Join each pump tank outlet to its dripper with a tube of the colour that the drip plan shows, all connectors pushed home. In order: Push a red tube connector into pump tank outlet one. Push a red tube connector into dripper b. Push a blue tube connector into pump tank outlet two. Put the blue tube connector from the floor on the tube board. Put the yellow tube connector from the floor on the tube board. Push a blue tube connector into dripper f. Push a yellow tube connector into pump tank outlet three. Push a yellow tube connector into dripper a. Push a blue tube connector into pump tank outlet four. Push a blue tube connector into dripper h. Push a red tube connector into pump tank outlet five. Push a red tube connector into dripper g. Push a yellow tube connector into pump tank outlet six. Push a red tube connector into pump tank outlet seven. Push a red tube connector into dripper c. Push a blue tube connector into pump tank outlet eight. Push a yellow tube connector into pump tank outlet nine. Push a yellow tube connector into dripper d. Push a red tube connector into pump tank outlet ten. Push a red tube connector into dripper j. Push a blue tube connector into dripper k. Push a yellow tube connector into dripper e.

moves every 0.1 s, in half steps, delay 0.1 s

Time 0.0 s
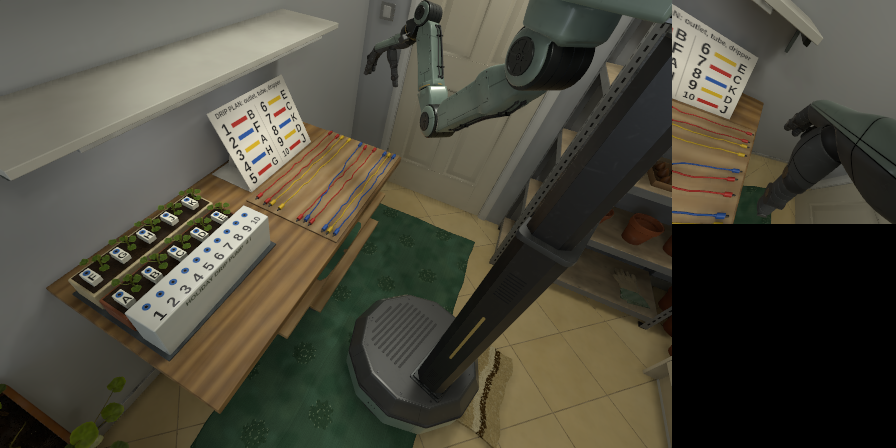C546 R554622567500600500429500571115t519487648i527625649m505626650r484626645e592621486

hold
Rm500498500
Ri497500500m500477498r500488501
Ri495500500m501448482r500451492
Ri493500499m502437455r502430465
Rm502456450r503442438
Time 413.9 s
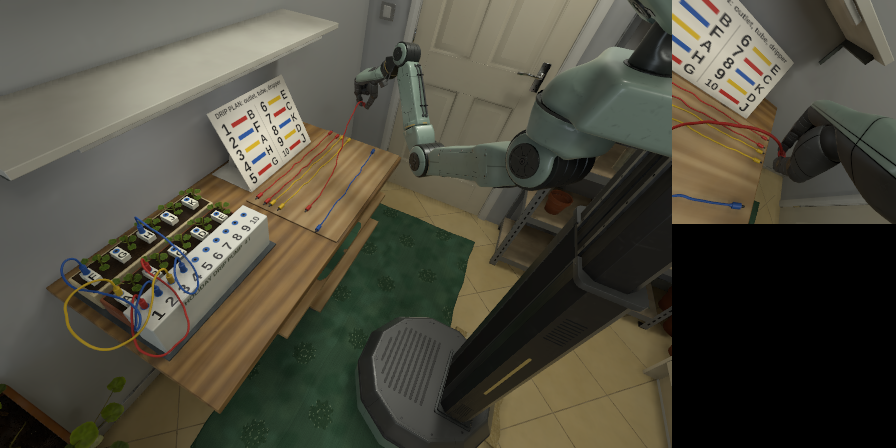C546 R539639548503599515423493563000t520543648i521570650m508554576r487552568e583639463

R473426438477506515500
R471426439479504515500
R472426436482504520500
R474426436483504526500
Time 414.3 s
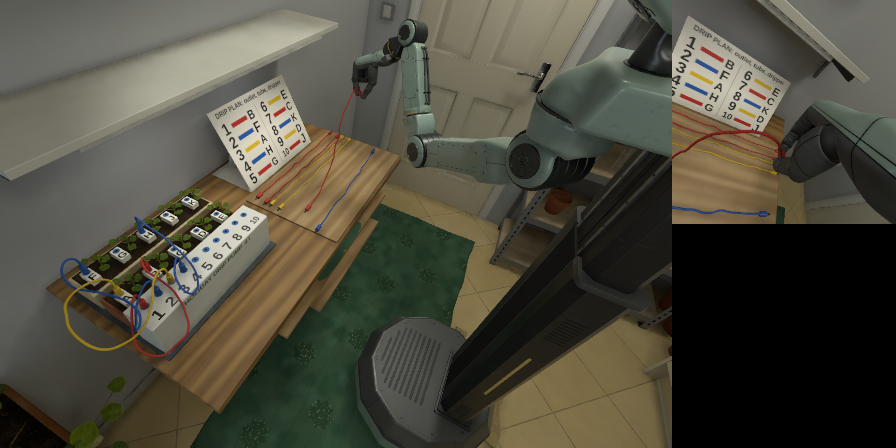C546 R532622533491600500426493567000t520543648i521570650m508554576r487552568e581634465

R477430439484502530500
R478432443484502532500
R477432441482500532500
R475430438480498531500
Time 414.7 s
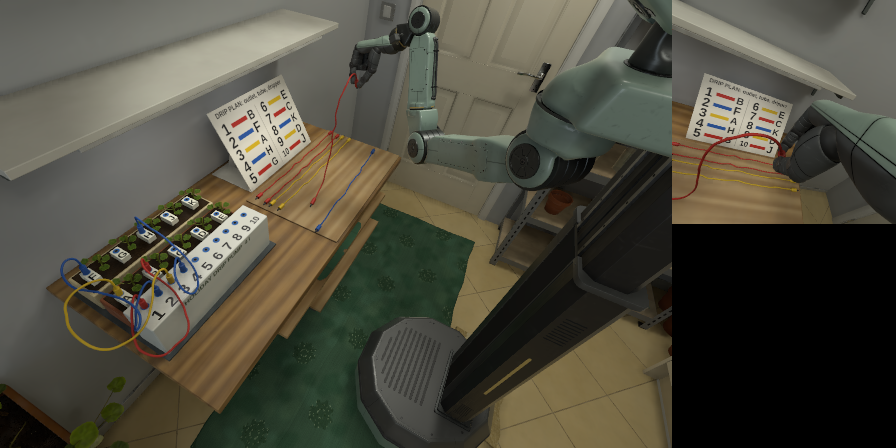C546 R526607519469595490430484569000t520543648i521570650m508554576r487552568e582633467

R473430438478498529500
R473430438477498525500
R473430438474498524500
R474434444476498521500
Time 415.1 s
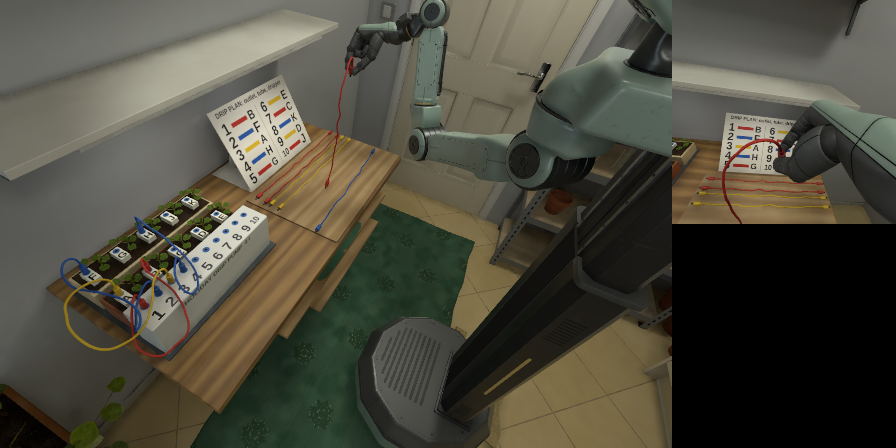C546 R519591505451584476433481571000t519543648i521570650m508554576r487552568e581629468

R484460464484498512500
R494486489
R498498500t502511497i502489496r500500499
Rt502506498i501493498
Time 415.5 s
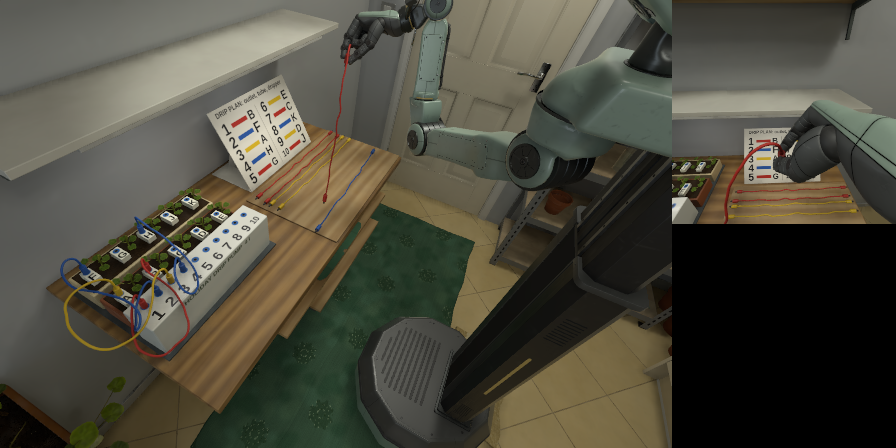C546 R516583498446578468433483572000t519543648i521570650m508554576r487552568e580627469

R500500500500500502500t502505498i501495498
Rm500499501r500500501
hold
Rt501506499r500499502
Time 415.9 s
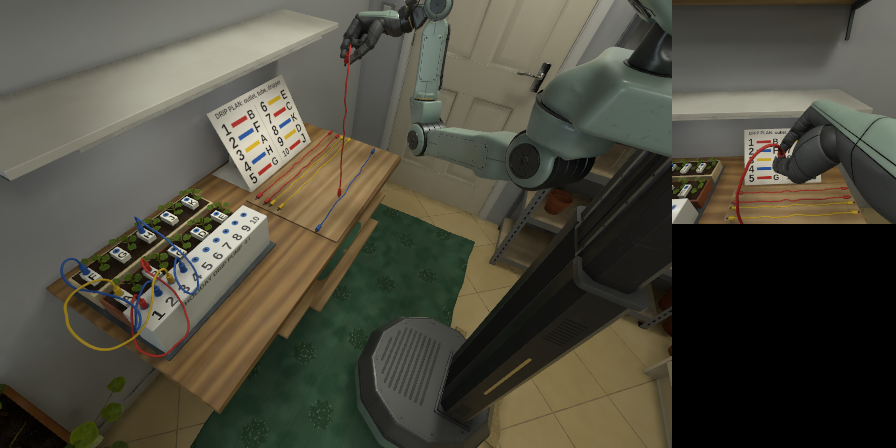C546 R516583498445577468433482572001t520542648i522570650m508554577r487552568e580628469

hold
hold
hold
hold
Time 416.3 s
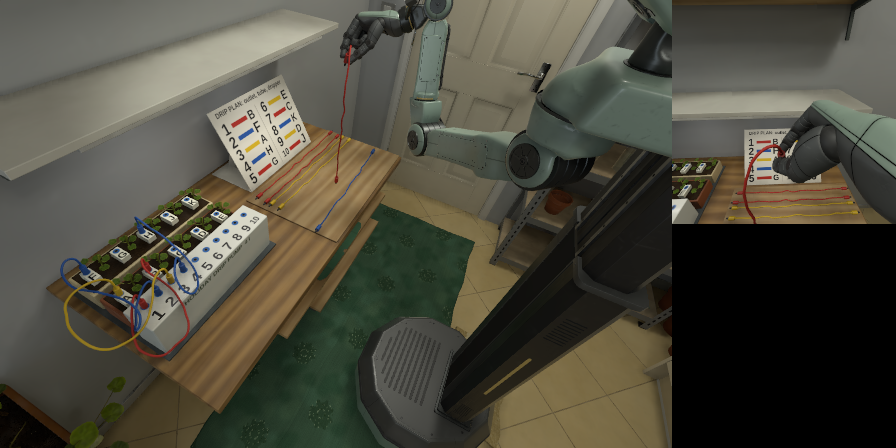C546 R516583499445577468433482572001t520542649i522571650m508553577r487551569e580628469

hold
hold
hold
hold
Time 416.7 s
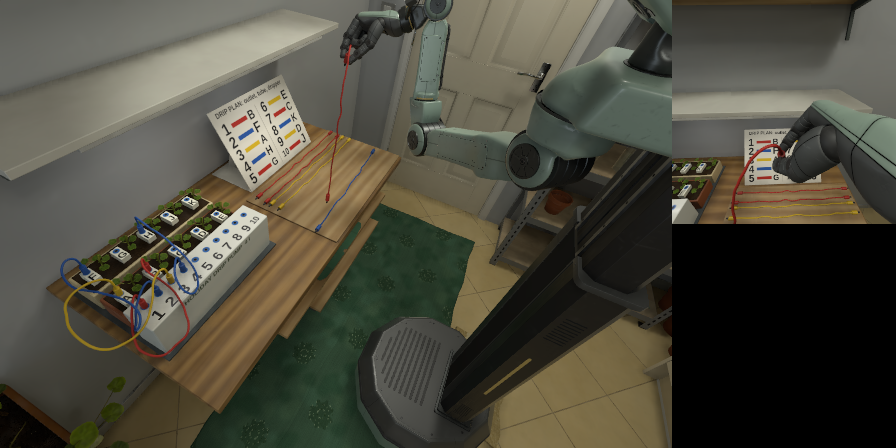C546 R516583499445577468433482572001t520542649i522571650m508553577r487551569e580628469

hold
hold
hold
hold
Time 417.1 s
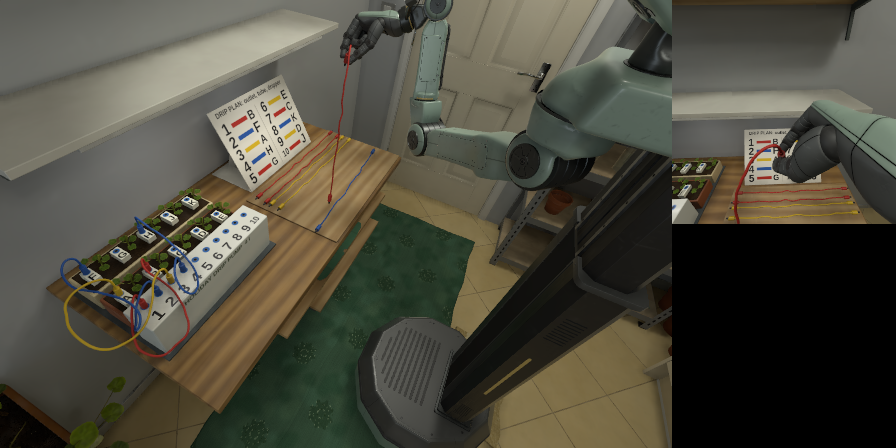C546 R516583499445577468433482572001t520542649i522571650m508553577r487551569e580628469

hold
R493482467499498506500
R486468432501498512500
R481472412501496512500
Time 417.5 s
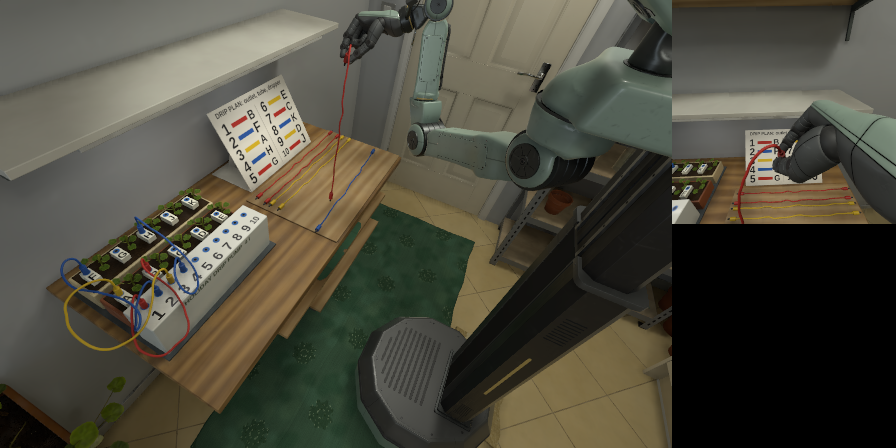C546 R515581494443575468433480572001t520542649i522571650m508553577r487551569e579628468

R480482406501492512500t502508498i501493499r500500499
R479492410498488511500t502509497i501492498
R480498416497488507500t502510497i501490497m500501499r500501499
R480502416495492507500t502511496i501489496
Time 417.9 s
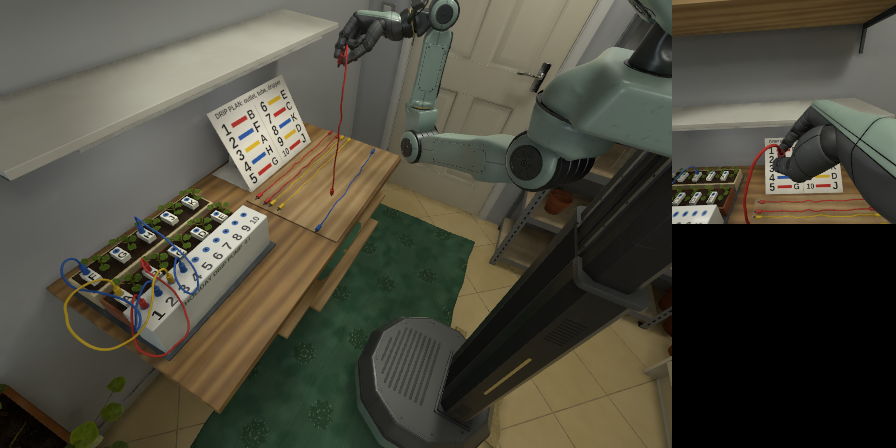C546 R510577474438570465431474568000t520543648i522571650m508553577r487551568e573633463

R479502412494496509500t503513496i502488496
R480502404492494510500t502511497i501489497r500500499
R479502400491490508500t502510497i501491497
R481502400491488508500t502508498i501492498
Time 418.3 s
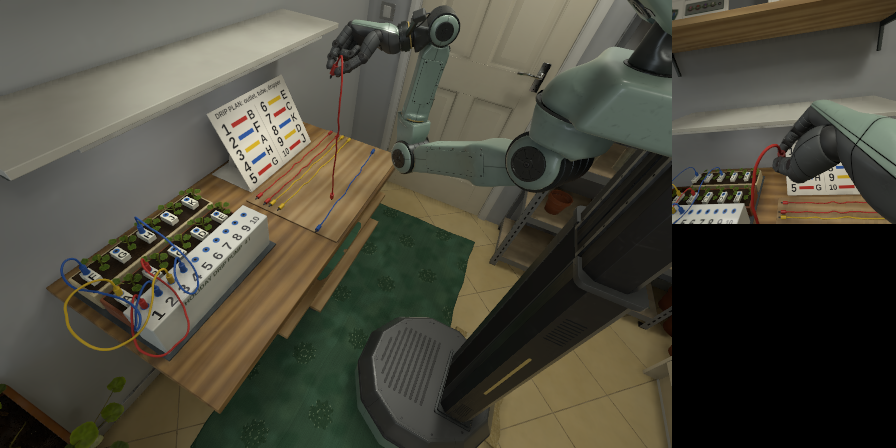C546 R506577453435564459430472566000t520543648i521570650m508554576r487552568e566638455

R483502399491486508500t502510497i501491497
R484500397491484506500t502511496i502489496
R488500396489484506500t502510497i502490497
R491502398489482504500t502511497i502489497
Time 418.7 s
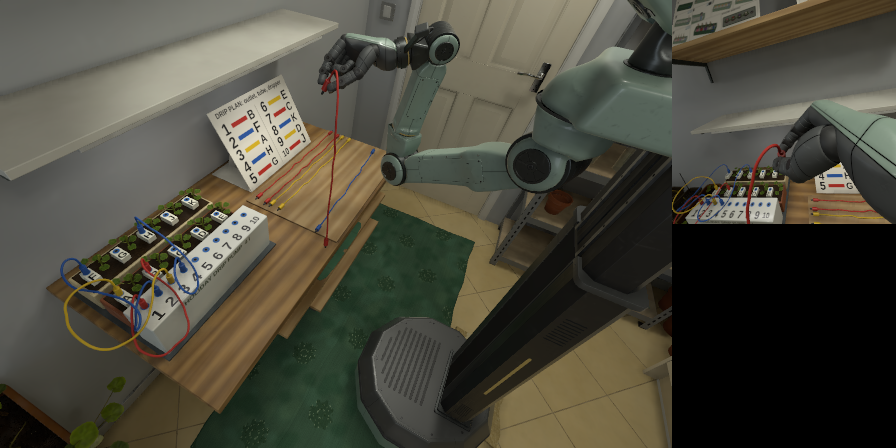C546 R502577430437558448426472561000t520543648i522570650m508554576r487552567e558642446

R493502399488478501500t502513496i501488496
R495500401489474498500
R498500402491470498500i502487495
R501500408486472493500
